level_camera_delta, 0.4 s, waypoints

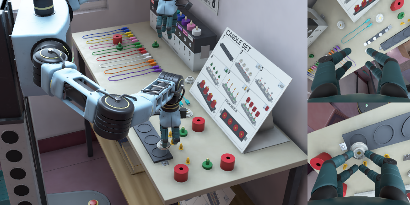R 53 957 1197, 1 100 0, -9 0 100, 22, tips 19 -18 130, 19 20 131, -19 7 127, -19 -8 127. L 49 745 1580, 0 100 0, -28 0 -96, 34, tips 19 25 131, 19 -25 131, -19 -25 131, -19 25 131. Base. Camera 1015, 0 56 83, 100 0 0

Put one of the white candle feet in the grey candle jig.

R486514496501499502485t500508497i500487495m500499499r500501499 L500500500500500500501t500500499i500500500m500500500r500500500 B500500500
